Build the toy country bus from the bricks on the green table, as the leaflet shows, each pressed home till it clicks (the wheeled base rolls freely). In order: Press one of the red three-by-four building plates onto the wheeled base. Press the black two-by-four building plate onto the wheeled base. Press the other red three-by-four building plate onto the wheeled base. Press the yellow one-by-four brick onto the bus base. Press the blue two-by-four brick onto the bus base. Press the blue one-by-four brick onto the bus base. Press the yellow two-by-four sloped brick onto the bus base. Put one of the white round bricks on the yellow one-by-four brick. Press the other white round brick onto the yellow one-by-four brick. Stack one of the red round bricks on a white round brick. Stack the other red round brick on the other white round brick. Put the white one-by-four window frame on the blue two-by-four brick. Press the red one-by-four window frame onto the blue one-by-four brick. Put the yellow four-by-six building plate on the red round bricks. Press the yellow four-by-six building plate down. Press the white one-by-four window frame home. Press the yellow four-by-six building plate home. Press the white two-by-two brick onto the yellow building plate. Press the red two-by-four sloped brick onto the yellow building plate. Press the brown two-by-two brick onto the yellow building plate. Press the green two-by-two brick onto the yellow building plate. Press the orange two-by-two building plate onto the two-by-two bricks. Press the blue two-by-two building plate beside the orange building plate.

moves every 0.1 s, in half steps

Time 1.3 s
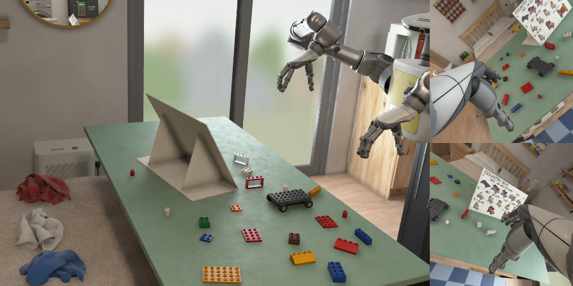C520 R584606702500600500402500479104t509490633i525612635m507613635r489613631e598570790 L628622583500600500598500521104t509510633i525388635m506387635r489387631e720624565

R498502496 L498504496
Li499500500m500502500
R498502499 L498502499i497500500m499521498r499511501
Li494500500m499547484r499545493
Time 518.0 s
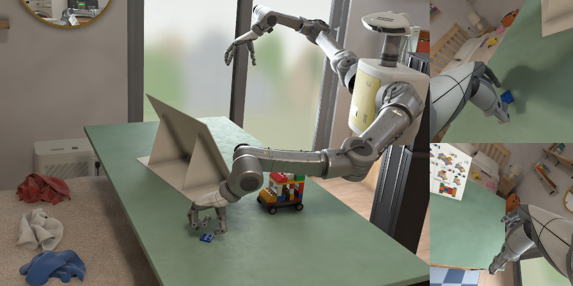C520 R537605805500600500401500489104t509490633i525612635m506613635r489613631e627573856 L504681557500600500595500468025t515478622i517420623m506453580r489456571e604629577

L493534493
L493520493
hold
hold
hold
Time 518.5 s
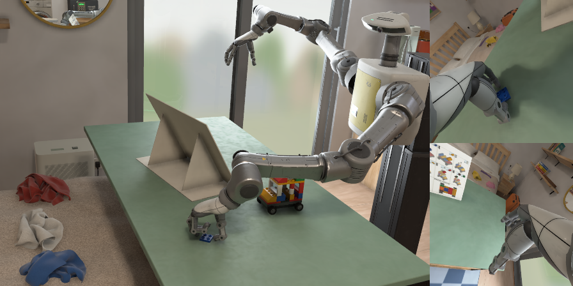C520 R538605805500600500401500489104t509490633i525612635m506613635r489613631e627573856 L504685557500600500595500468025t515478622i517420623m506453580r489456571e603631578

hold
Lt500497500i500503500
Lt501496500i501505500
Lt501496500i501505500
Lt501496500i501505500
Lt500496500i500505500
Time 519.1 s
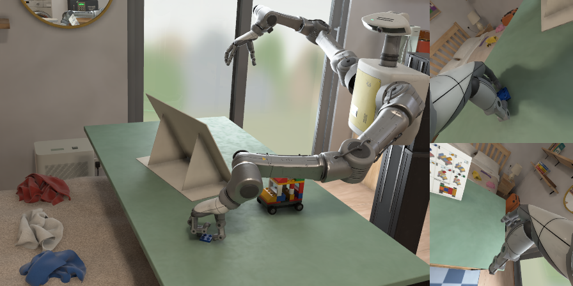C520 R537605805500600500401500489104t509490633i525612635m506613635r489613631e627573856 L504685557500600500595500468018t516474622i518426623m506453580r489456571e603631578

Lt500496500i500505500
Lt500496500i500505500
Lt501496500i501505500
Lt500497500i500503499
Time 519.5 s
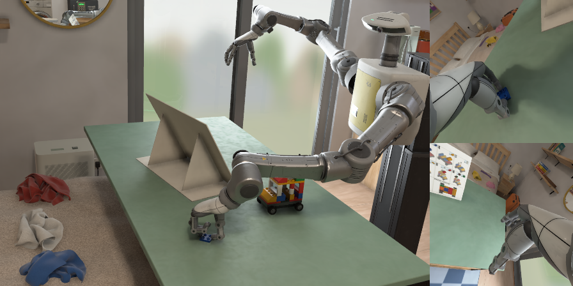C520 R538605805500600500401500489104t509490633i525612635m506613635r489613631e627573856 L504685557500600500595500468013t516471622i518430624m506454580r489456571e603631578

Lt500491498i501509496m501500497r500500497
Lt501486495i502514493
Lt501485495i503515493m500500496r500500497
Lt502483495i503516493m500500497r500500497
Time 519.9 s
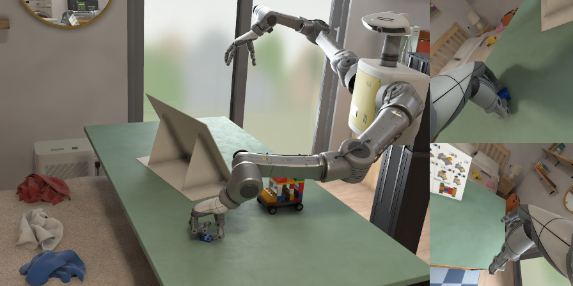C520 R537605805500600500401500489104t509490633i525612635m506613635r489613631e627573856 L504685557500600500595500468013t516471622i518430624m507454577r489456568e603631578

Lt502483495m500500497r500500497
Lt502483495m500500497r500500497
Lt502483495m500500497r500499497
L491506495t502483495m500500497r500499497
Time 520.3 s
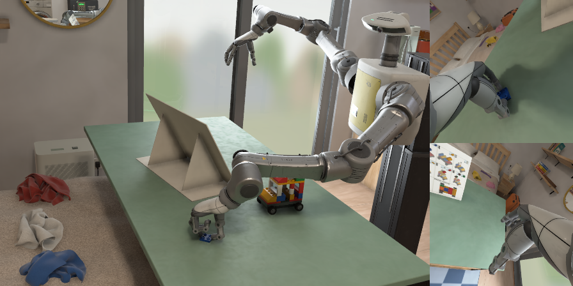C520 R538605805500600500401500489104t509490633i525612635m506613635r489613631e627573856 L504685557500600500595500468012t516470623i518430624m507453573r489456565e603631578

L491504495t502483494m500500497r500499497
L491500495t502483494m500499497
L493492493t502483494r500499498
L494482494t502483494m500499498
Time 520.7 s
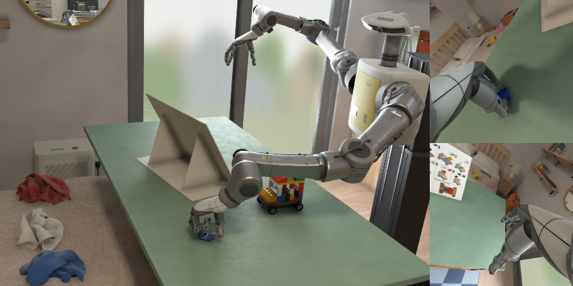C520 R537605805500600500401500489104t509490633i525612635m506613635r489613631e627573856 L504684557500600500595500468013t516470623i518430624m507453569r489455561e603630578

L494472494t502483494m500499499r500499499
L494470494t502483494e542476462
L493472496t502483494
L493480496t502483494
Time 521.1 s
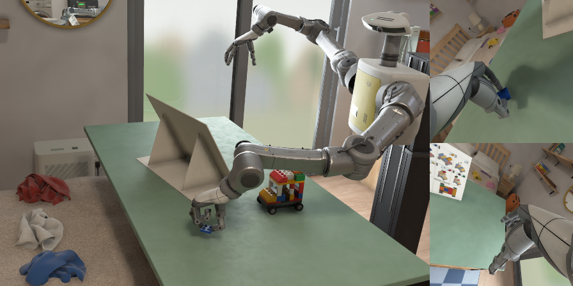C520 R538605805500600500401500489104t509490633i525612635m506613635r489613631e627573856 L504677557500600500595500468013t516470623i518430624m507452568r489454560e605627575

Lt502483494
Lt502483494
Lt502483494
Lt502483494
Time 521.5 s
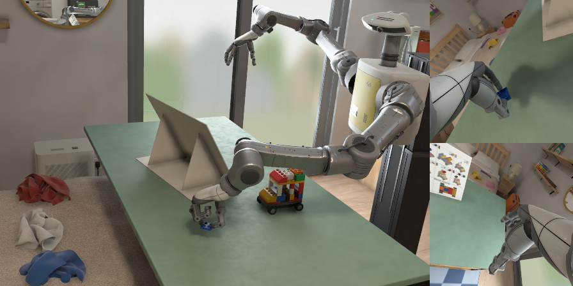C520 R537605805500600500401500489104t509490633i525612635m506613635r489613631e627573856 L504675557500600500595500468013t516470623i518430624m507452568r489454560e605626575

L494490494t502483494
L494468494500502500500t502483494
L504444505500510500500t502483494
L523428524501518498500t502483494
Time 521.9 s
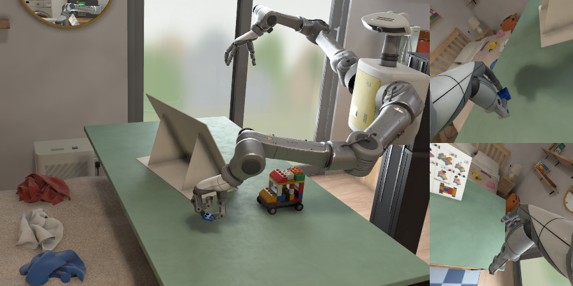C520 R537605805500600500401500489104t509490633i525612635m506613635r489613631e627573856 L506666559500600500593500463013t516470623i518430624m507452568r489454560e606623574

L543428541501526498500t502483494
L559438553501530498500t502483494
L569450564501530498500t502483494
L575460569504530498500t502483494
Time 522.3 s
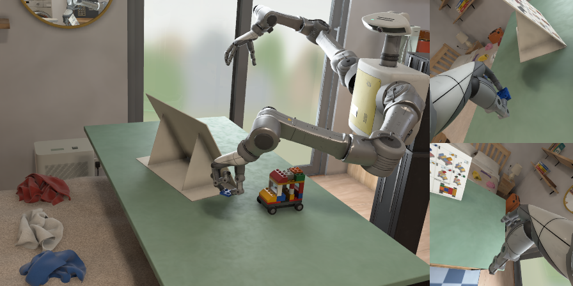C520 R538605805500600500401500489104t509490633i525612635m506613635r489613631e627573856 L519653571499600499584500445013t516470623i518430624m507452568r489454560e617619565

L575468572504530498500t502483494e592464453
L577472573504530498500
L577474573505530496500
L579478574503530495500
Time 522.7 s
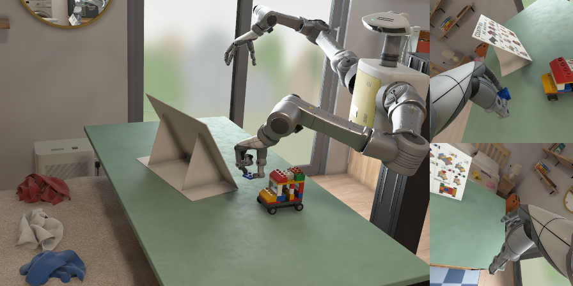C520 R538605805500600500401500489104t509490633i525612635m506613635r489613631e627574856 L534647585499600499572500430013t516470623i518430624m507452568r489454560e630615559

L577482573502530497500
L579484574504530498500
L579488574504530498500
L581494575502530497500
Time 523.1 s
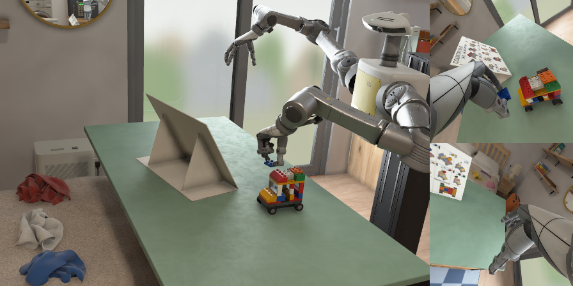C520 R538605805500600500401500489104t509490633i525612635m506613635r489613631e627574856 L554642602500600499553499415013t516470623i518430624m507452568r489454560e640610556

L575506572502530497500
L567524567503528495500
L550536549505522496500
L525542525504514498500
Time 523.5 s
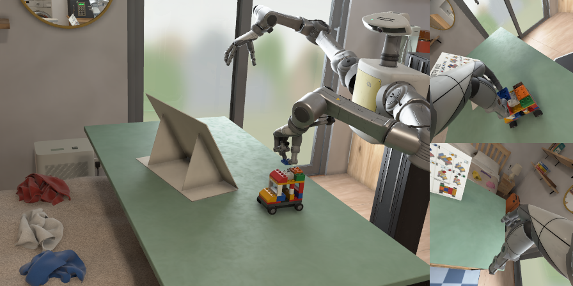C520 R538605805500600500401500489104t509490633i525612635m506613635r489613631e626574856 L567647615501600500537499407013t516470623i518430624m507452568r489454560e646610554

L506536509503508499500
L497520501
L494508499501500498500
Le530464493
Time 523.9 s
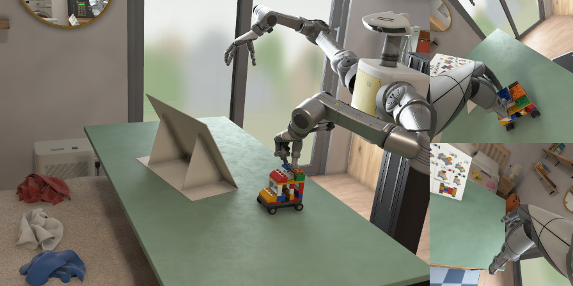C520 R537605805500600500401500489104t509490633i525612635m506613635r489613631e626574855 L567650615502600500535500406013t516470623i518430624m507452568r489454560e646612555

L497502498
L497502498
hold
hold
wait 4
